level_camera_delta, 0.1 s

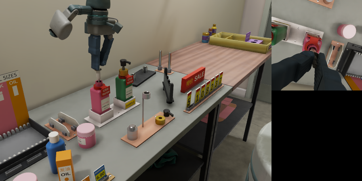R -131 266 752, -8 99 -8, -64 -12 -76, 7. Camera 474, 0 43 90, 100 1 0

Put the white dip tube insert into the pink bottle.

R500525500500500500493
